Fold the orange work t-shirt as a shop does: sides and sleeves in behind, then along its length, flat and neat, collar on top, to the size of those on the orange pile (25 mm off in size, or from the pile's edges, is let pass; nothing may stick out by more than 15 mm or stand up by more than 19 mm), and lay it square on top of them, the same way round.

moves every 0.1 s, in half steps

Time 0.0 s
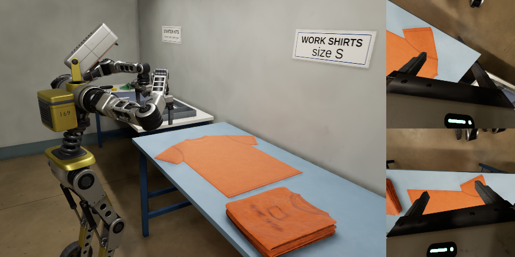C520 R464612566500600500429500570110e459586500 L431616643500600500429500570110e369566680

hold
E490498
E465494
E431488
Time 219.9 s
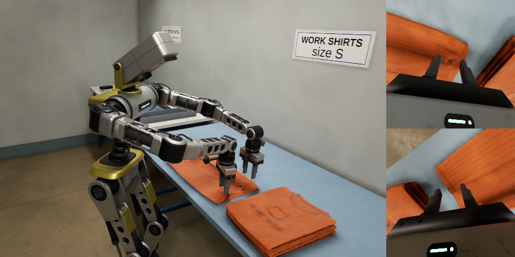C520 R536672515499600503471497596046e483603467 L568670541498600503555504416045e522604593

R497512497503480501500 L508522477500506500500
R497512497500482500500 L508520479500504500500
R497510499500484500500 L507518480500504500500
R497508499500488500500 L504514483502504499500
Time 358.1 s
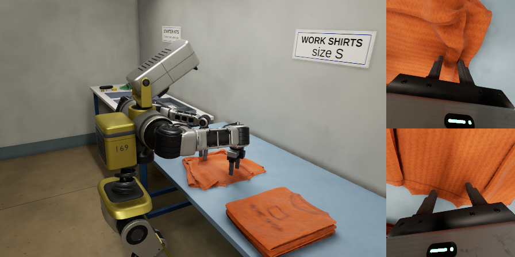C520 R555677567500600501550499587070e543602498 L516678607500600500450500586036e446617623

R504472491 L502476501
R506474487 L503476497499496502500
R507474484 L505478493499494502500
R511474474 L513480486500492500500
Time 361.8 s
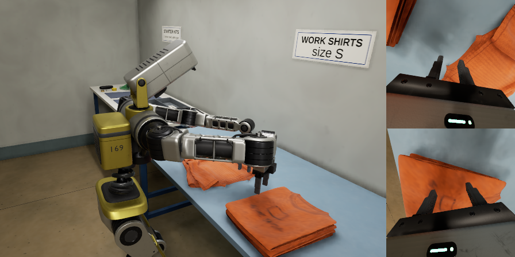C520 R570659493499600500560501580070e544587428 L563664542503600496420504560036e496611576

L501500498 B481501444
B478501437
L499498498 B476502431
R500498498 B475502426
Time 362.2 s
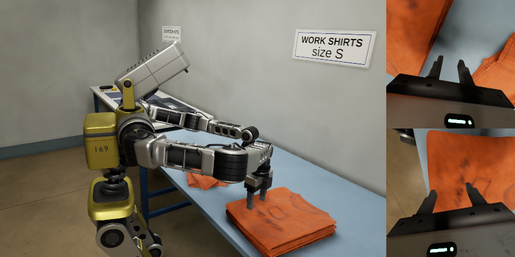C520 R558659466499600500574501568070e520587407 L560664515502600496433504574036e501611561

L500500500 B475502423
B474502422
B474502423
B474502425
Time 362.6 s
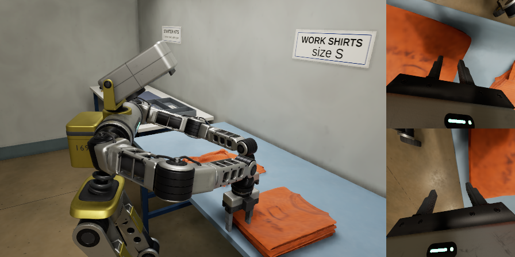C520 R536659435499600500588500548070e485587386 L549664483501600496452504588036e503611541

B476501429
B478501434
B480501441
R500500502 B482501449
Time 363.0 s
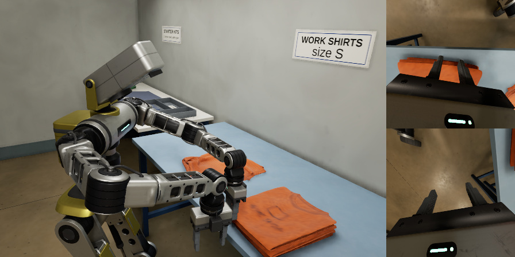C520 R511659413500600500596500530070e452587376 L534664457500600496471504596036e501611524

B486501458
B489501467
R503502501 L503500501 B493500478
L501500504 B497500490
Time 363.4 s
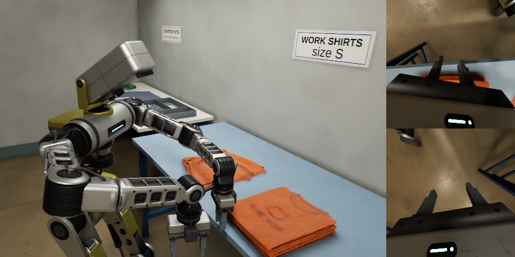C520 R497659405500600500598500519070e434587374 L525664446500600496481504598036e498611515

R503500501 B499500500
R503500503 B500500507
R501500502 B500500513
B500500518
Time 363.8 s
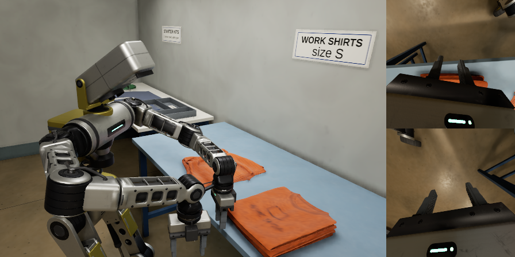C520 R499659407499600500598500521070e436587375 L526664448500600495479504598036e498611517

B500500524
L501500502 B500500530
R501500502 B500500535
B500500540
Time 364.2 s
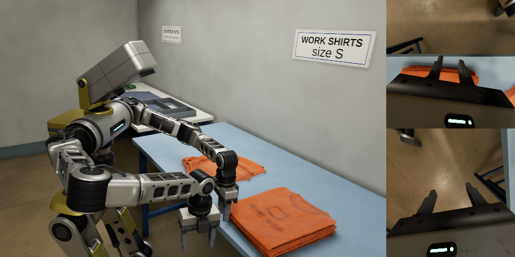C520 R506659415499600500596501530070e447587378 L530664459500600495471504596036e496611526

B500500545
B500500551
B500500556
L500500502 B500500560
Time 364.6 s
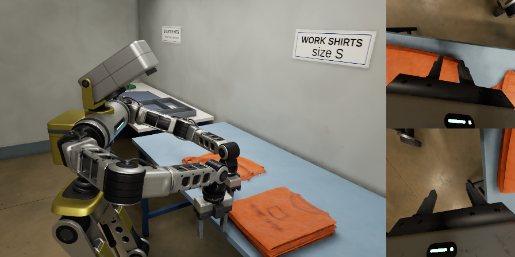C520 R518659432499600500590501544070e465587386 L534664479501600495457504590036e490612539

B500500563
R500500502 B500500567
B500500571
B500500574
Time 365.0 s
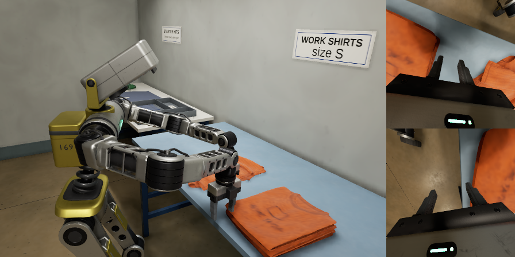C520 R529659457499600500579501561070e486587401 L535664506502600496439505579036e480612556

B500500577
L500500500500498500500 B500500579
B500500581
B500500582
